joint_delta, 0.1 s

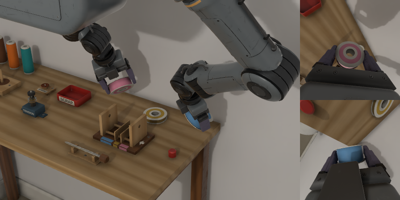R joints 27 34 -80 90 -3 -52 -59, 444 -111 90, 52 8 -85, 47 80 37, 81. L joints 22 42 -67 102 -22 -58 -42, 420 163 131, 44 -3 -90, 63 -70 34, 79. Torso joints 678. Base. Camera -690 -705 909, 71 48 -51, 55 -83 -2

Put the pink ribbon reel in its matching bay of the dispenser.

R438502685512264518668494 L429436678492249521707495
